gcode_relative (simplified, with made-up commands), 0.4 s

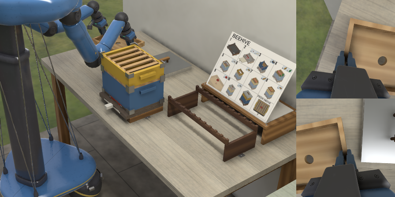R 616 -270 94, 33 -11 -94, -32 -95 0, 12. L 696 -31 93, 33 -11 -94, -32 -95 0, 12. Base. Camera -1650 -1455 1381, 76 36 -54, 43 -90 1

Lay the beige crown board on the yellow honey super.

T1 G91 G1 X26.3 Y-13.0 Z33.5 A0.2 B-0.1 C11.6 S0.0
T2 G91 G1 X-24.8 Y-2.7 Z33.1 A-0.2 B-0.2 C11.8 S0.0
